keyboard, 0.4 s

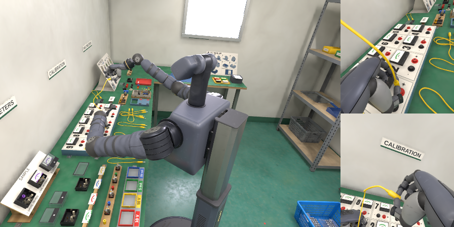R -336 519 1302, -36 89 -27, -93 -33 17, 0, tips 18 36 105, 19 56 107, 6 45 63, -10 43 56, -22 42 51. L -355 820 1229, 28 89 35, 73 3 -68, 1, tips 16 -35 106, 19 -57 109, 6 -45 62, -10 -43 56, -22 -41 51. Base. Camera 902, 4 49 87, 100 -9 0

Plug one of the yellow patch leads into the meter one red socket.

L> d2 f6 w1 x1 thumb 1 1 1 index 0 1 -1
